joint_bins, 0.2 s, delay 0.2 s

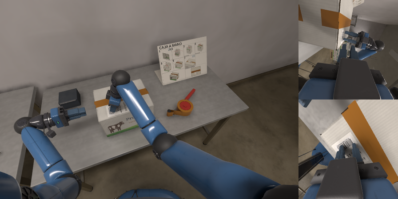R joints -37 40 78 15 -104 -43, 534 190 209, 3 33 -94, 100 -9 0, 26. L joints 45 13 96 86 -111 16, 480 323 246, 43 -89 -18, 6 -17 98, 14. Torso joints 676. Base. Head 0 52. Camera 104 -1 816, 62 0 -78, 0 -100 0

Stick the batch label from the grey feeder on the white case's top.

124 132 128 127 125 132 72 128 128 129 128 128 128 39 128 128 128 128 128 128
